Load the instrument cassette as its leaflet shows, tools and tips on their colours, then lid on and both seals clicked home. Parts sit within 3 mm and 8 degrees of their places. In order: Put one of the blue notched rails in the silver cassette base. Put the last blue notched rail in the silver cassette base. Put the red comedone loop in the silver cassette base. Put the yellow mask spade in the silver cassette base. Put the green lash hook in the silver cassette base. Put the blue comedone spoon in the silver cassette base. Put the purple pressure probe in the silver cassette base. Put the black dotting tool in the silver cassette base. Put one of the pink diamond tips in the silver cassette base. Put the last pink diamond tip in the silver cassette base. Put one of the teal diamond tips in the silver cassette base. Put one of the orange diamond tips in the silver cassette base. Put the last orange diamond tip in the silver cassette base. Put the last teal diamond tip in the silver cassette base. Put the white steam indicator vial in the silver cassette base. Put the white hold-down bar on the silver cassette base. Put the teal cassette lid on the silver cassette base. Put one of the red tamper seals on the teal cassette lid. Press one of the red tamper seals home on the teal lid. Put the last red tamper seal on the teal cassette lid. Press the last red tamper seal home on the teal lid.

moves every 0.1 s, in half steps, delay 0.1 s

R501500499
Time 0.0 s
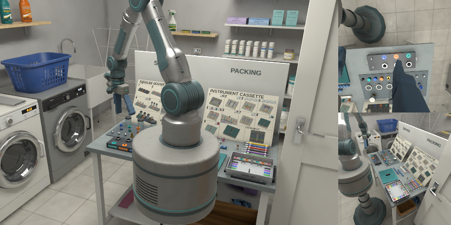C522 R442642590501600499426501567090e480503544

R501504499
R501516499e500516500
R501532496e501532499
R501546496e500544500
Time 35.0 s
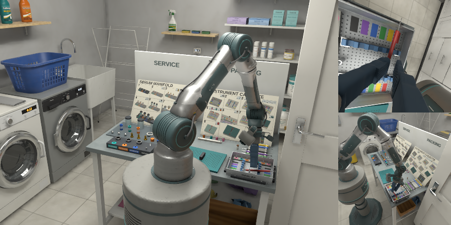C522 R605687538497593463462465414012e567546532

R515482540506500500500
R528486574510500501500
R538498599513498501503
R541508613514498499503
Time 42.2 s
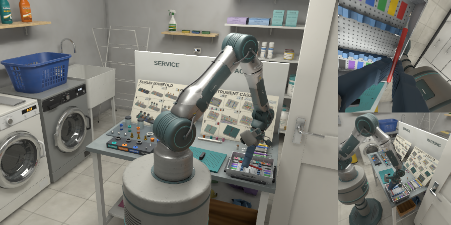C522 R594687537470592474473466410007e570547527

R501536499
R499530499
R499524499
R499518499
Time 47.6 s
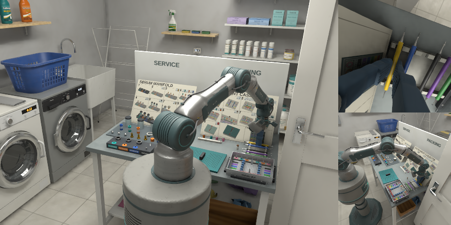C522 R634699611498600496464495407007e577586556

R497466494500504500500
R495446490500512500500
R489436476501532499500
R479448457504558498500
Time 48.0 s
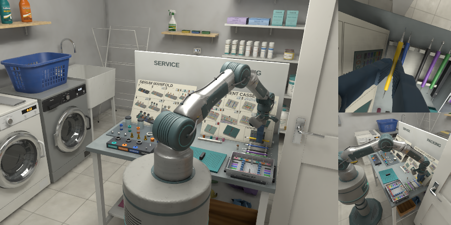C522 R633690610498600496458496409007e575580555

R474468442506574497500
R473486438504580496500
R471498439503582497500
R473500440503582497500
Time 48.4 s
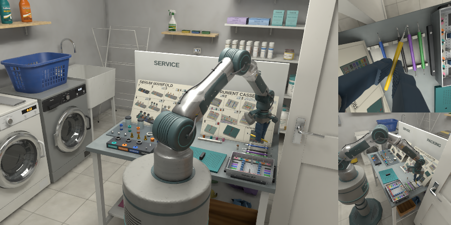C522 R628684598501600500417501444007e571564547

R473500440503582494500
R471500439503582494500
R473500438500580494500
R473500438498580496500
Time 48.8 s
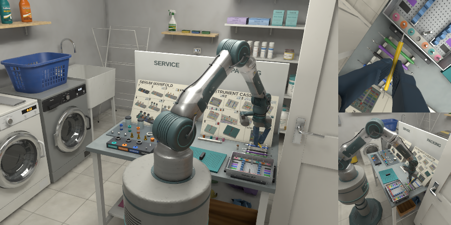C522 R622684585505600500400505502007e568554541

R471500439498582496500
R473500438497582494500
R473500438496582496500
R470500438496582496500
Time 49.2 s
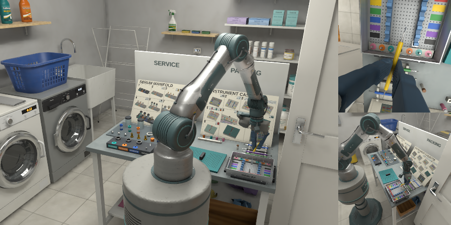C522 R617684572508600494419510558007e565548537

R470500438494580497500
R470502438494580497500
R471502436493582499500
R470500438493582499500
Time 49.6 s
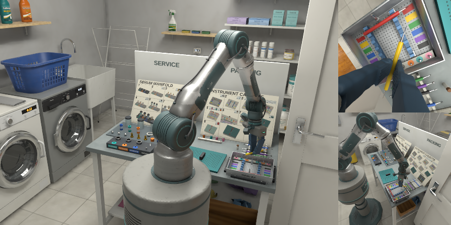C522 R611684559505599487466514593007e563544533

R470504441494580500500
R470514441494578500500
R476524452493562502500
R484534470496538502500
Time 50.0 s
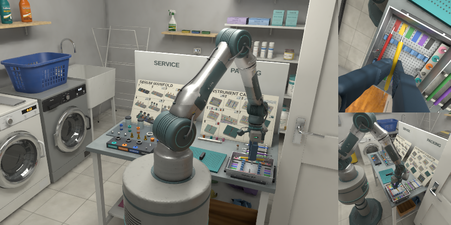C522 R605686547495598482523518596007e564542529

R491530486499518501500
R494516495
R499504499
R499500499499500499500
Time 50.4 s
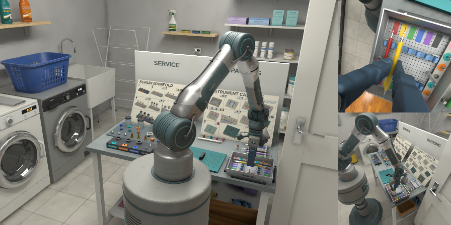C522 R603690544492598482535520592007e568545529

hold
hold
hold
R498516496
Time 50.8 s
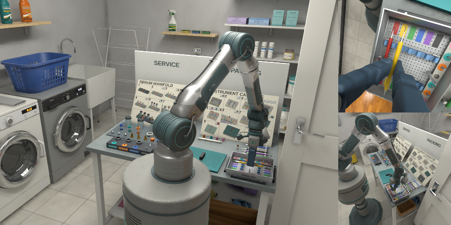C522 R603690544493598481535520592007e568545529

R498530493
R497534492501502501500
R497530494
R497522494
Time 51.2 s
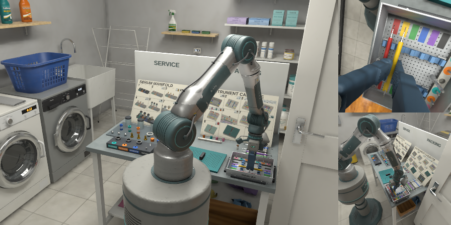C522 R603696543492598482535520591007e570548530

R497516497
R497508497
hold
hold
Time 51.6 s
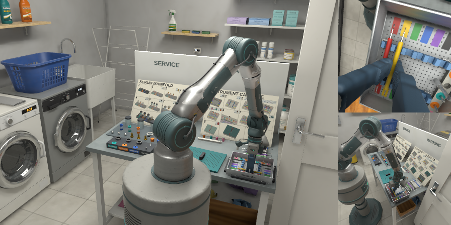C522 R603699542492598482535520591007e572550531

hold
R499500499500500500505
hold
R500492500
R502478504
R500474506
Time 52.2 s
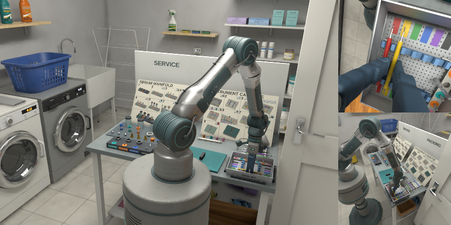C522 R603698543492598482535520591012e572550531

R500480506
R503478508501500499500
R508458518503500497500
R521448543508500497503
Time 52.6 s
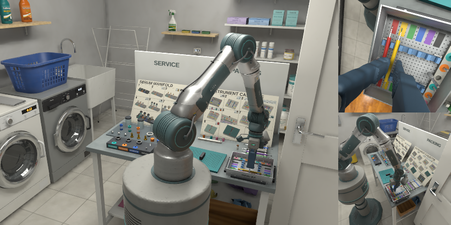C522 R604692545493598483536519592012e569547529

R536458576513500495500
R550476602517500494500
R552492612519498493494
R551506608521500492500
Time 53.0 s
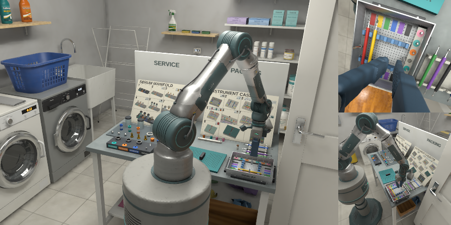C522 R612684562497600492536509593015e566545531

R549522601521500492500
R539532579517500494500
R522538544510500495500
R508532518
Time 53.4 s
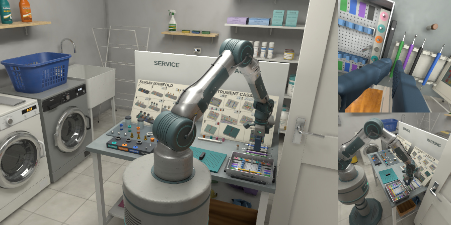C522 R622689581501600503536497593008e570553538

hold
hold
hold
R499502499
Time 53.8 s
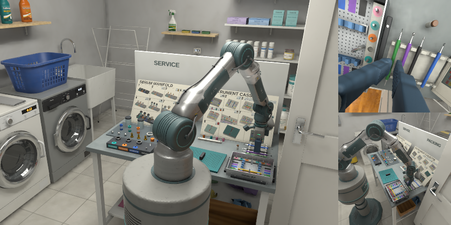C522 R622692582502600505536495593008e571556539

hold
hold
R497502500
hold
hold
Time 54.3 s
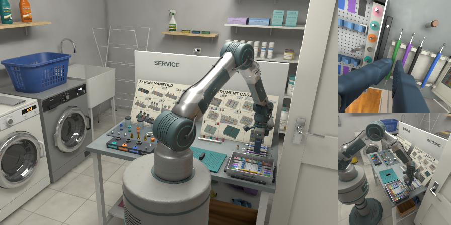C522 R622692582502600505536495593008e571556540

hold
R500514497
R498528496500498500500
R500532497
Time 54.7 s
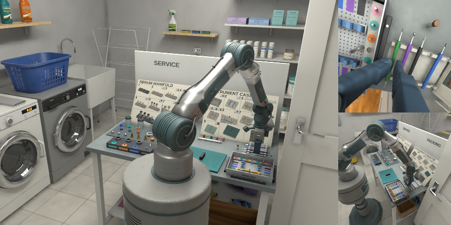C522 R622694582502600505536495593008e572557540

R499526499
R499522499
R499516499501500499500
R499510499
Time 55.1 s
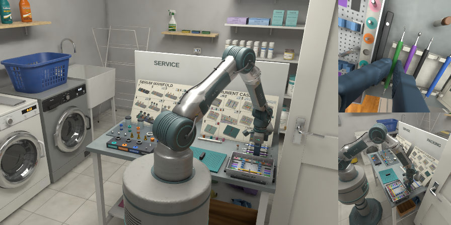C522 R622699582502600505535495594008e574561541

hold
hold
R499502499500500500497
hold
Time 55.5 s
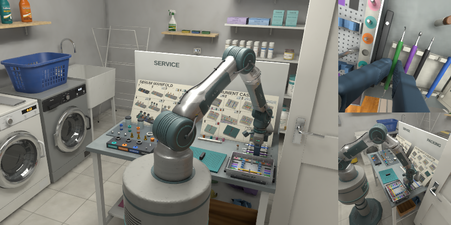C522 R622700582502600505535494594008e574561541

hold
hold
R499498499
R497490497
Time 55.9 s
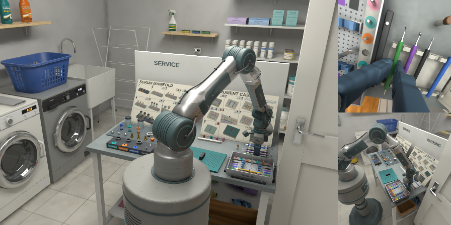C522 R622700582502600505535494594007e574561541

R497484497
R499480499
R498468496
R494452489499500501500
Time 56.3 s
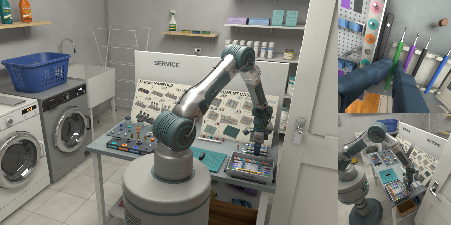C522 R622696582502600505535494594007e573559541

R483444465493500505500
R467448435486500506500
R456464412481500507500
R450484401479500508500
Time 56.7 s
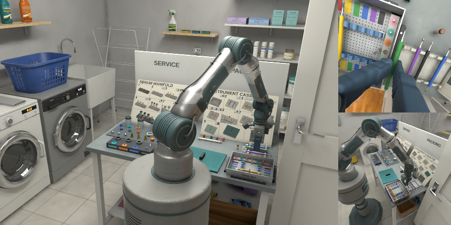C522 R617685572499600499535501594007e569550536

R451504399479500508500
R454518405479500508500
R464528427483500506500
R478534456
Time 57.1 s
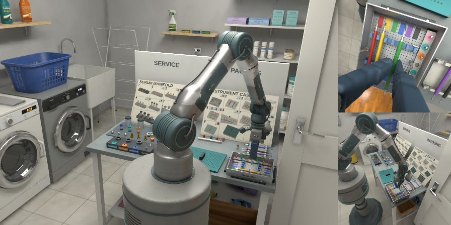C522 R608686552494599485535516592007e566545530

R491528481496500502500
R495514493
R497504500497500500500
R497500500
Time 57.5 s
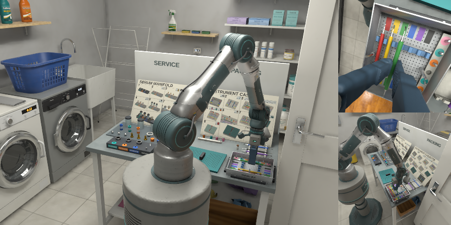C522 R606691548493598482535519592007e568547531

R499500499
R498508496
R494522495500502500500
R493532493
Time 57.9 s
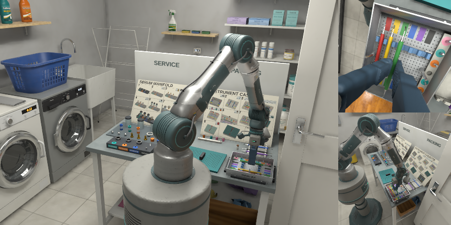C522 R606692548493598482535520592007e569547531

R494532492
R497526494
R497518497
R497510497
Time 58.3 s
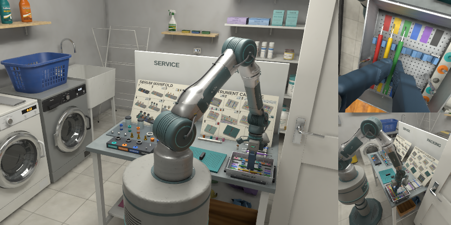C522 R605698547492598481535520591007e571551533

R497504497
hold
hold
R500500500499500499506
hold
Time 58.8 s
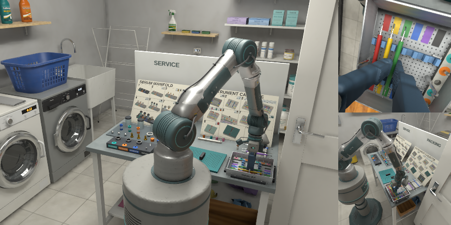C522 R604699547492598481535520591007e572552533

R499492501
R500478503
R502474504
R500482503500500500497
